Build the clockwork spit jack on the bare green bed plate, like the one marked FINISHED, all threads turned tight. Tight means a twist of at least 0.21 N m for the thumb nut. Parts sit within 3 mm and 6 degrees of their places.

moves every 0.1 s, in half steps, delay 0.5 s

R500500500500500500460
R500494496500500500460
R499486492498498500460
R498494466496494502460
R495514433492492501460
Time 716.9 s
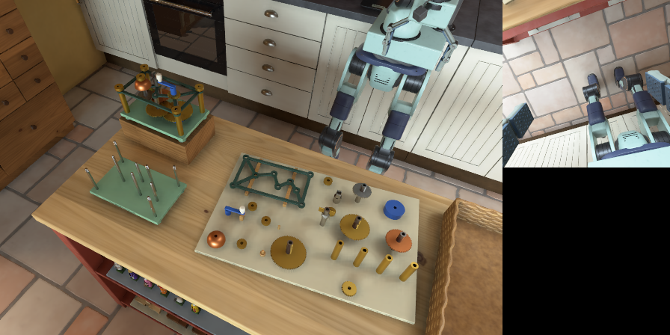C550 R617639464500600501413500549138e642540544

R494538405488488503469
R492556392485486504500
R492568392483486504500
R492574392484486502500
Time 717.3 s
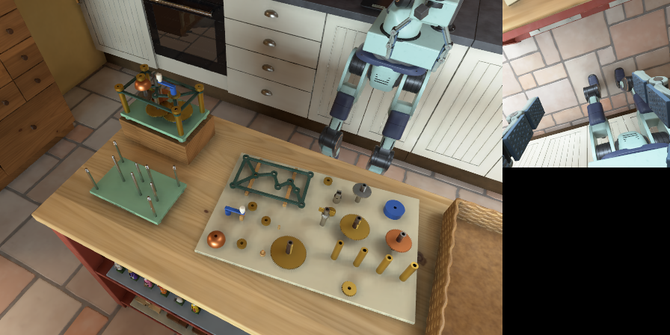C550 R616638461500600499412500548101e642540542

R491576396483486504500
R491578398483486504500
R491580400483486504500
R491584400483488506500
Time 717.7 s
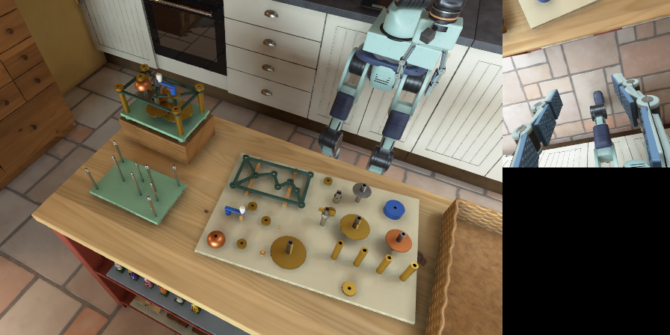C550 R615647442498600491408502540070e641543529

R492586405483488506500
R494590407483488506500
R491592413485488506500
R495594421487490505500
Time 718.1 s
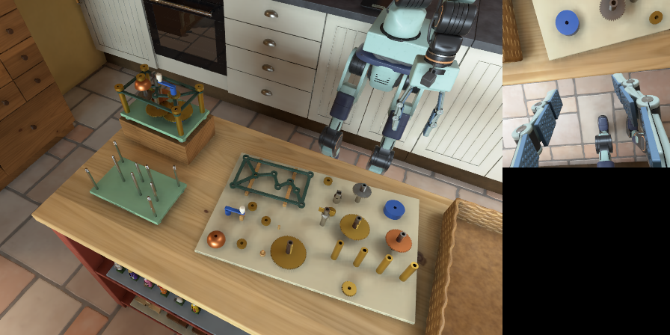C550 R613667417498598479404504528070e637555505

R496580443490492503500
R497558470
R497528490496498502500
R498510498
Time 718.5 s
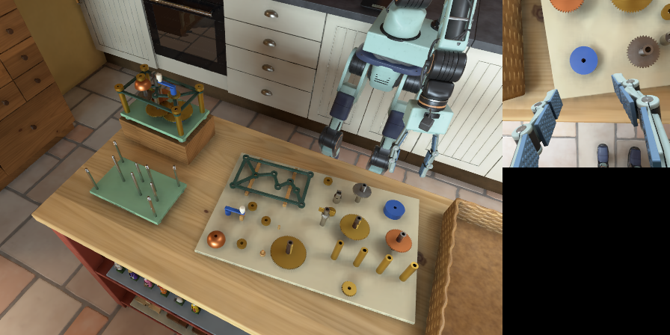C550 R611687396496595470402502519070e633571489

R500502500
hold
hold
R498504500
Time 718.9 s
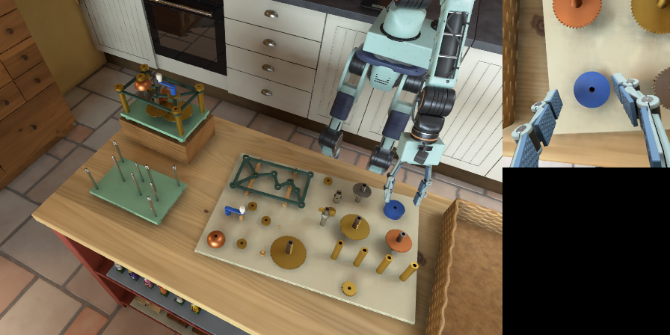C550 R610699388496594466401501516070e631580482

R494512501498502502500
R494526503
R498542502500502500500
R498544500
R500534500
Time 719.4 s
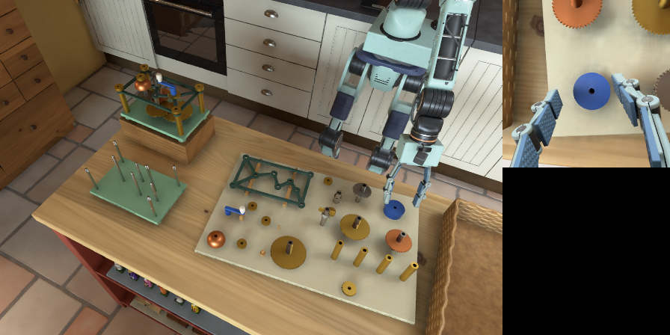C550 R610700388495594465401501515070e631581481

R500518500
hold
hold
R500500500500500500460
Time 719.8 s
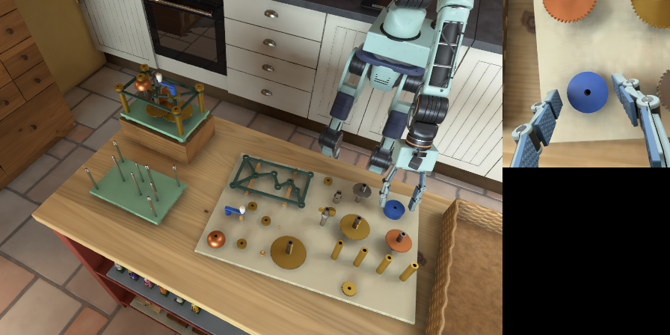C550 R609707389494594465401500517070e631584480

R500500500500500500460
R500500500500500500460
R500500500500500500460
R500500500500500500490
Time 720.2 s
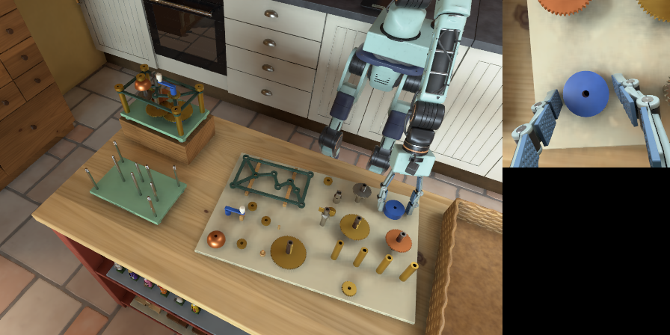C550 R609710389494593465401500517070e630587478

R500500500500500500490
R500500500500500500490
hold
hold
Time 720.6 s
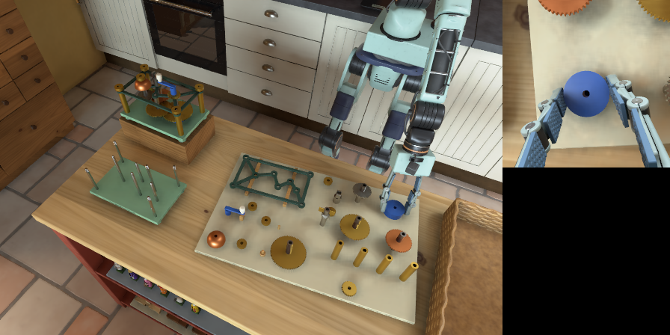C550 R609710389494593465401500517056e630587478

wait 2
R500484500
R500466500
R500436500
R500414502
R500406502
R500416502
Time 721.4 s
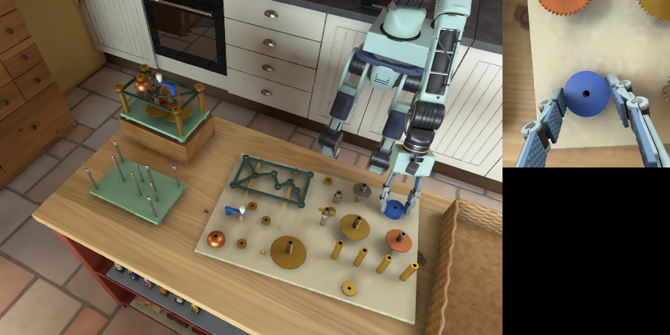C550 R609710389494593465401500517055e630586478

R500440500
R500462500
R500482500
hold
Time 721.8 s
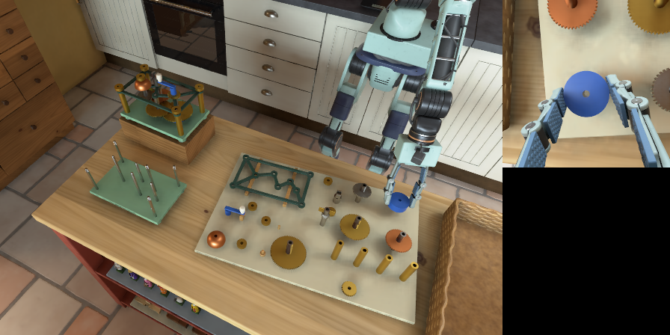C550 R609698389494593464401500517055e631579482

hold
hold
B502498500
B506494501
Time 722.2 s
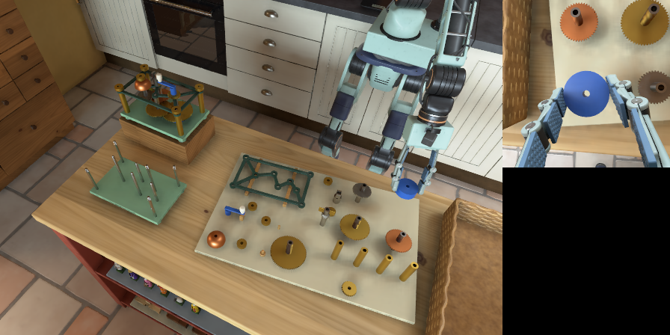C550 R609684389494593465401500517055e633572487

B511489502
B516484502
B520480503
B523477504
B526474504
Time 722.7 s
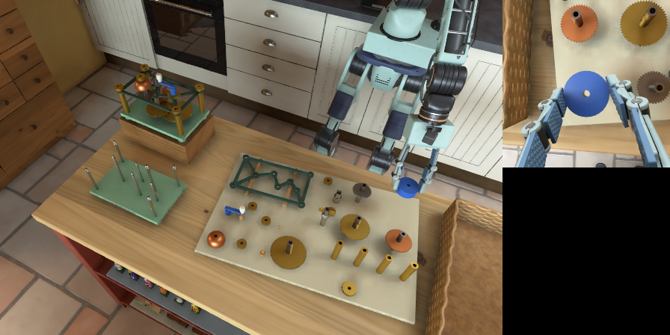C550 R609683389494593465401500517055e631572487

B530471504
B533468505
B534467505
B535465505
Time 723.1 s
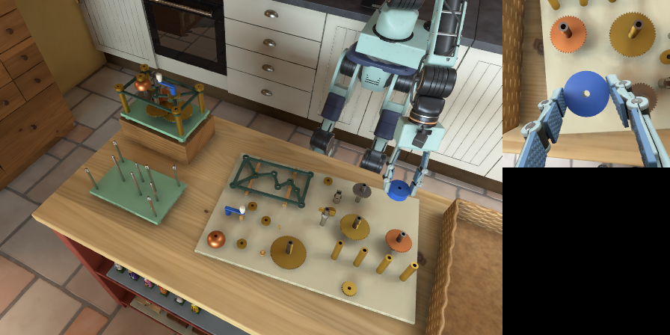C550 R601684386494593465401500516055e624572485

B537464505
B538463506
B537464506
B537464505
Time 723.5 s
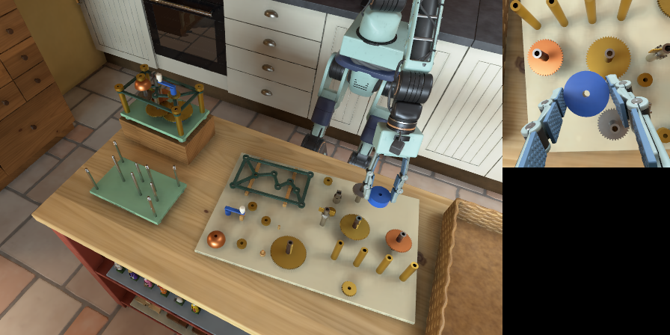C550 R584684380495593465401500514055e602572478

B536464505
B534467505
B531470505
B528472504
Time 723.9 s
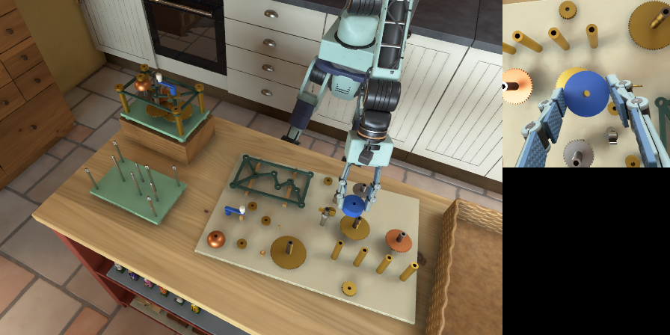C550 R565684372496593465401500513055e582573471

B526474504
B522478503
B518482503
B514486502
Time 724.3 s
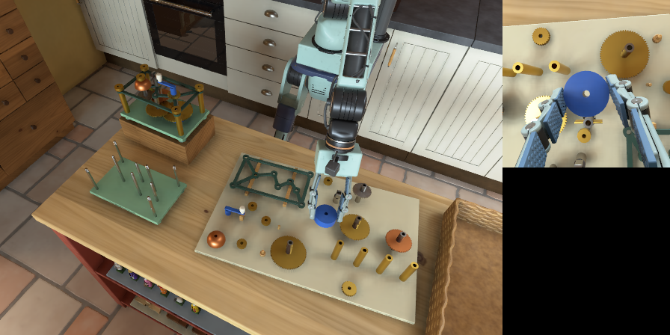C550 R549684366496593465401501511055e567573465

B510490501
B506495501
hold
hold
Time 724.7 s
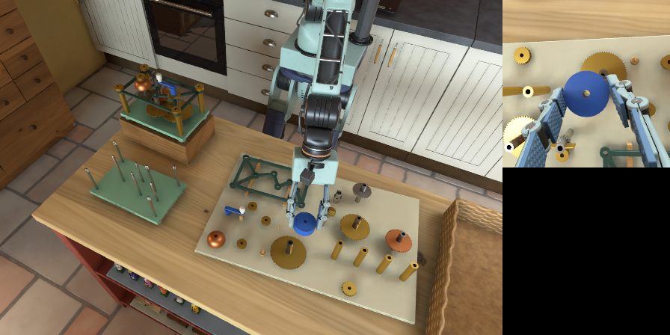C550 R536684360497593465401501510055e552572460

hold
hold
hold
hold
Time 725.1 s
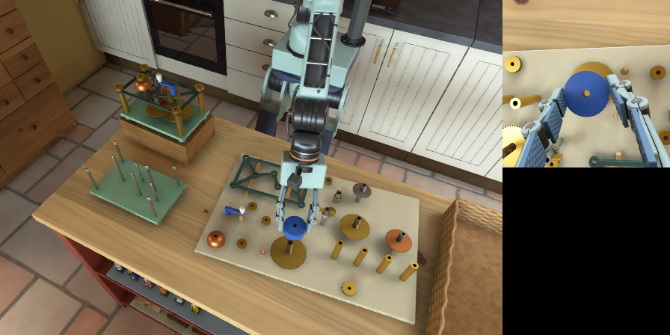C550 R530684358497593464400501510055e546573458

R494488503500502500500
R483474508500504500500
R449462523500512500500
R415456537500520500500
R394460545500524500500
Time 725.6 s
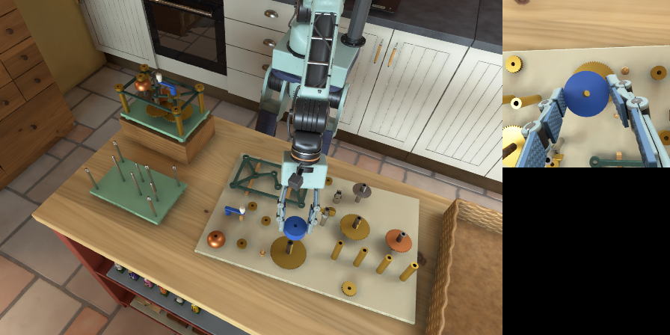C550 R531684358497593464400500510055e547572458

R388468546500526500500
R388476548500528500500
R388478548502528500500
R386480550502528500500
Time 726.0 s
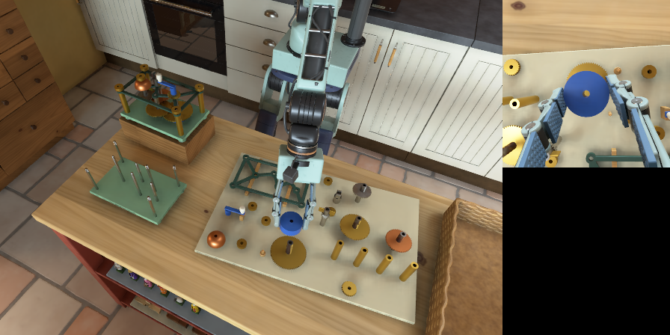C550 R523678361494593465401500516055e544568462

R386482548500528500500
R384486550500528502500
R386488548500528500500
R386488548500528500500
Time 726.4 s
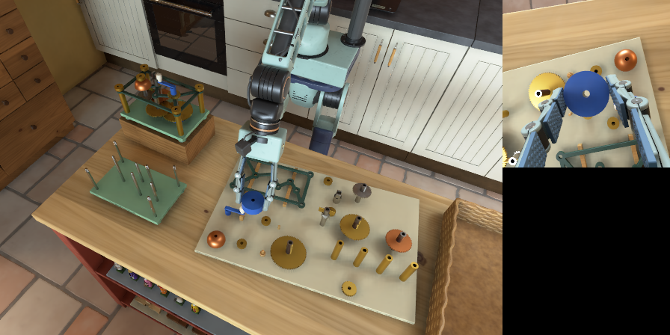C550 R499671372487593466407500536055e538564467

R384490548500528502500
R386494548500528502500
R384496550500528502500
R386496550500528500500
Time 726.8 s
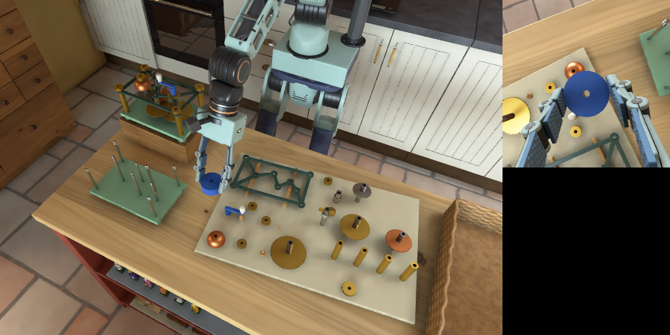C550 R476668381482593470415500553055e532563470

R386498550500528500500
R386504548500528502500
R386510548500528502500
R397520543500526502500
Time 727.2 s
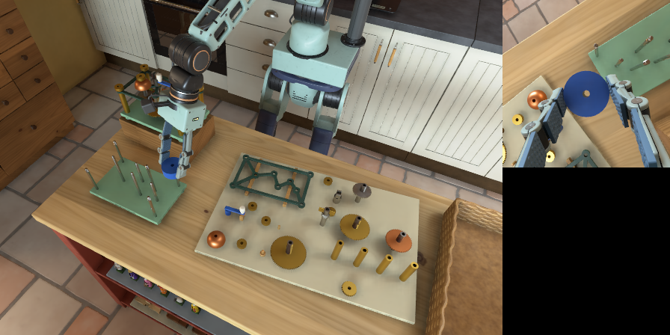C550 R448666393475594475430500572055e521568470

R407528540500522502500
R443526524500514502500
R477518510
R498506500
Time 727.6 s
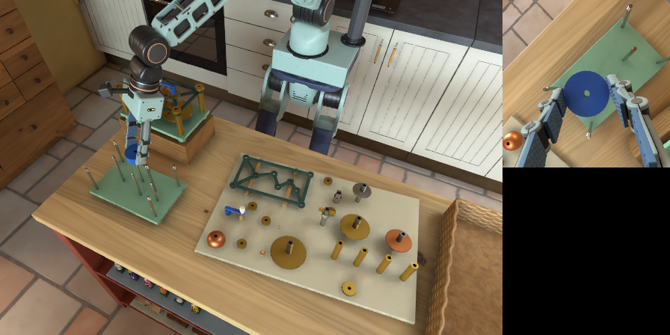C550 R422667405471594482447500585055e509577469

hold
hold
hold
hold
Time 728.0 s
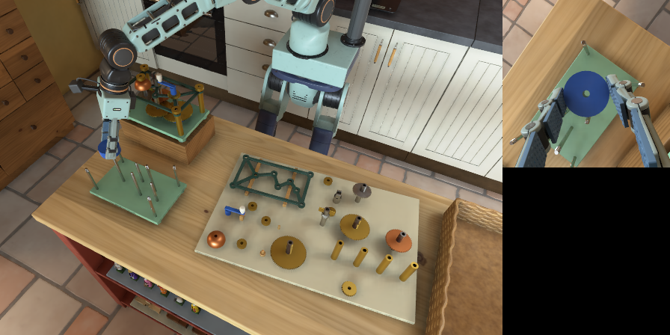C550 R406672412469594486459500591055e500586469

R500506502
R502514504
R501518506498500500500
R502518504
R502516504
R502514502
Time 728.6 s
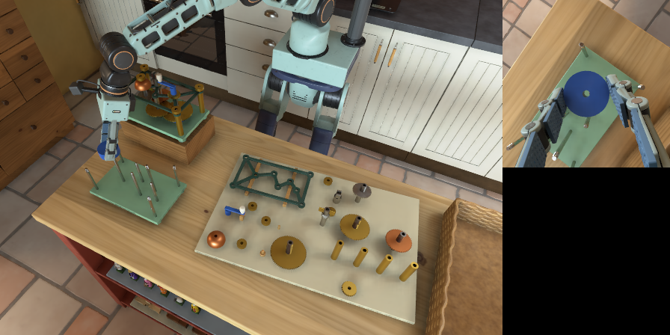C550 R406674412468594486460500591055e500586469

R500508500
hold
hold
hold
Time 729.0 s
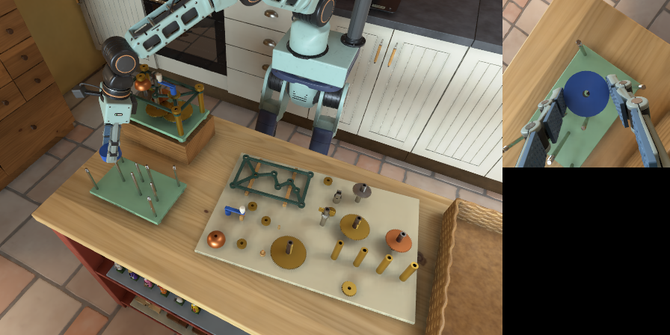C550 R406678413468593485460501591055e500586469

R500516500
R500536500
R500556500
R500562498
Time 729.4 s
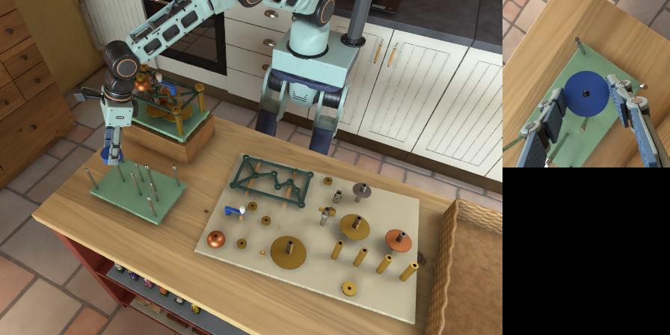C550 R406679413468594485460500591055e500587469

R500566498
R498566498
R498562498e493536487
R498558498
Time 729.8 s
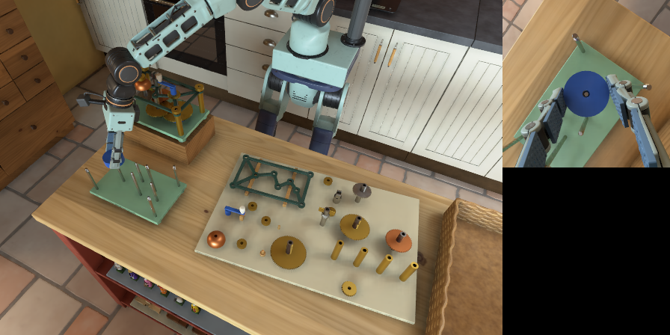C550 R406685413468594485460500591055e499589468

R498540498
R498520498
R498504498
hold
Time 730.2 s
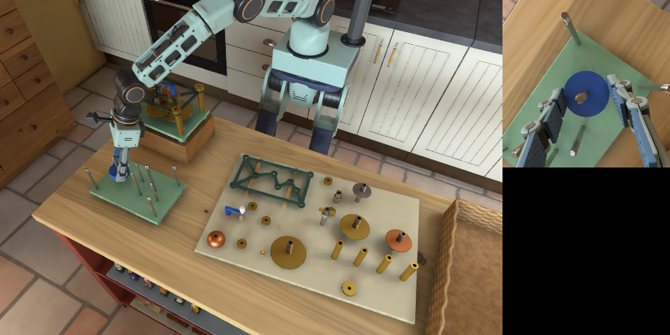C550 R406702413468594485460500592055e497598465

hold
R498502498500500502510
hold
hold
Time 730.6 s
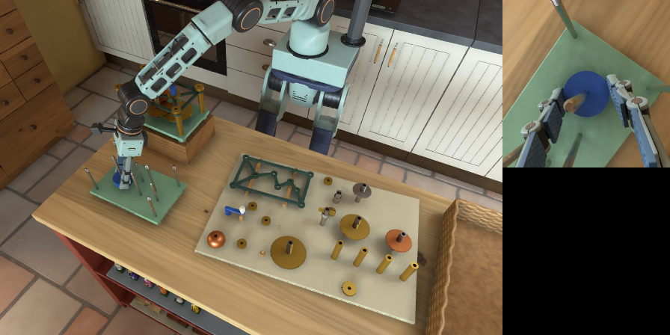C550 R406708413468594486460500592055e496601464

hold
R502486500
R502464500
R502432500
R506404501500498498500
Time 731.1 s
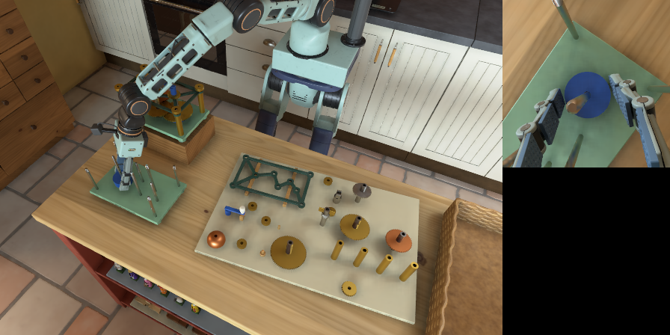C550 R406708413467593486460500592065e496601464

R516388500500496498464
R528384497500494498500
R543388493502492498500
R559402490502488498500
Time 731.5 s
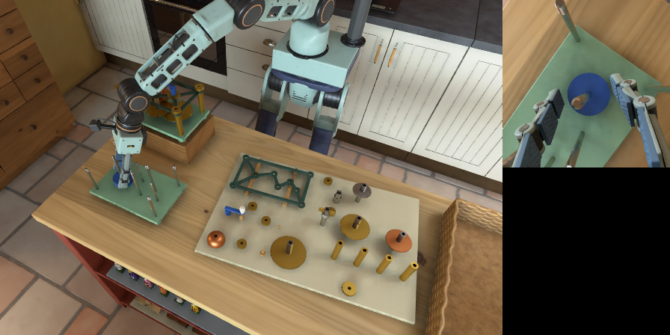C550 R406702413467593485460500592065e497599464

R578412484502484498500
R595428482502482496500
R603446477502480496500
R612464472504476498500
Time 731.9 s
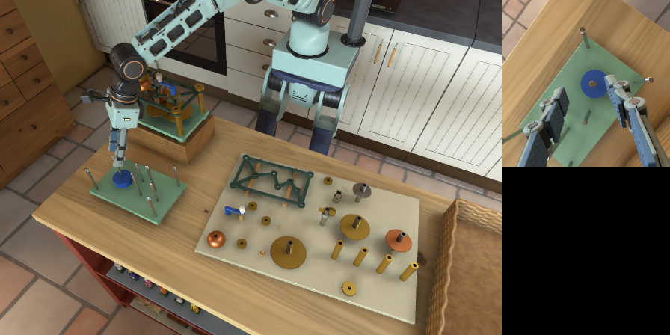C550 R412675412468593484456500590039e504581469

R616480468502474498500
R614492466502476496500
R617502462502476496500
R615512458502474498500
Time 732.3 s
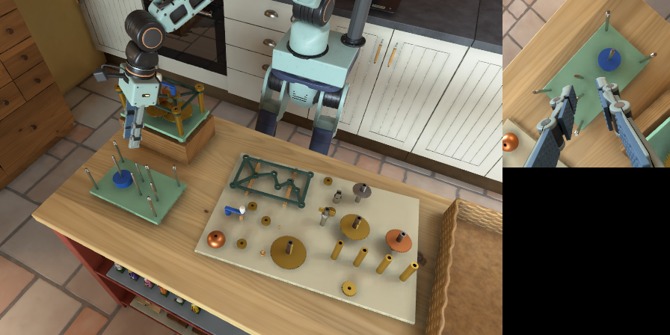C550 R428660408471594481446500584029e514569473

R609520456500474498500
R610526452500474498500
R604530449500476498500e532504483
R603534445500476498500
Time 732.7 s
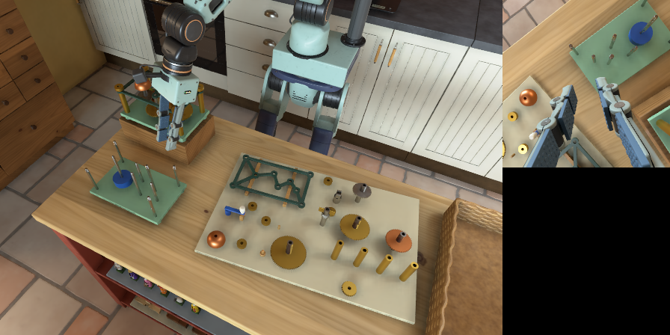C550 R454655401476594477431500572029e526560477

R599540444500476500500
R597544440498476500500
R595546440498476500500
R593550438496476500500
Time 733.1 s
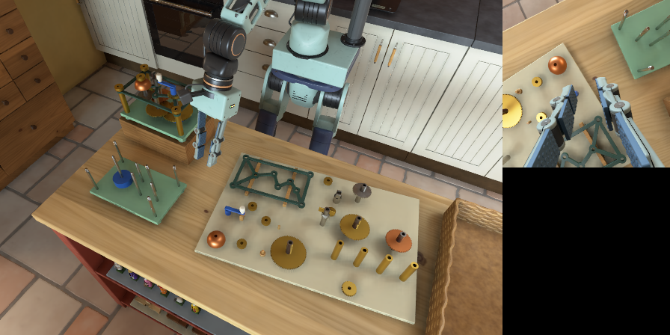C550 R478660391481595473418500557029e535557477

R587554439496478500500
R587560437496478500500
R579566438498480502500
R575570444498482502500
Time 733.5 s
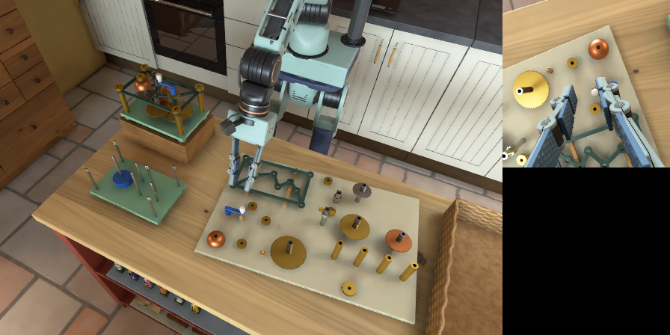C550 R503670376487594470408500539029e542562469

R557562458496486500500
R529542477496492500500
R509520491
R502508498
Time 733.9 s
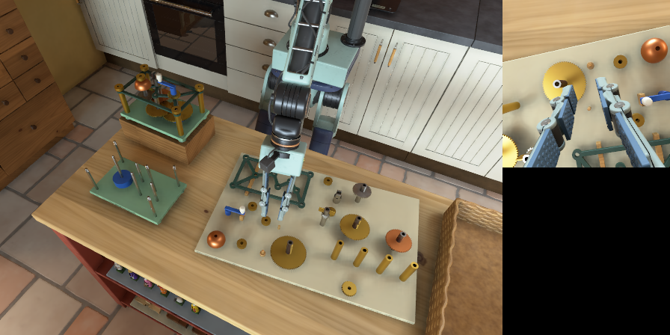C550 R520682364492594467403500525029e544568462

hold
hold
hold
R498506500
